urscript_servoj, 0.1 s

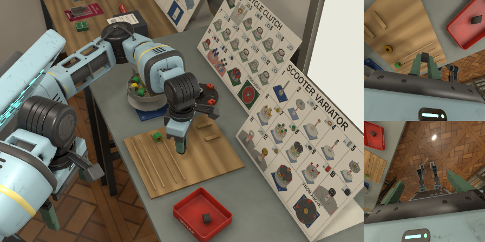R joints 158 15 -81 93 -50 104 -94, 365 -20 1204, 0 0 -100, 0 -100 0, 110. L joints -46 107 85 113 97 -97 41, 443 390 964, 0 0 -100, 2 -100 0, 18. Torso joints 375. Base. Camera 750 -456 1946, -24 67 -70, 94 34 0
servoj([2.7656, 0.2650, -1.4157, 1.6253, -0.8738, 1.8227, -1.6366]) # right
rq_move(0) # right
servoj([-0.8009, 1.8616, 1.4758, 1.9749, 1.6974, -1.6854, 0.7150]) # left
rq_move(214) # left
set_torso([0.375])
set_base([0.000, 0.000, 0.0000])

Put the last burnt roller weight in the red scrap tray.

servoj([2.7643, 0.2656, -1.4167, 1.6265, -0.8740, 1.8209, -1.6368]) # right
servoj([-0.7891, 1.9974, 1.4158, 1.9287, 1.7019, -1.6100, 0.8042]) # left
rq_move(255) # left
set_base([0.000, 0.000, -0.0004])
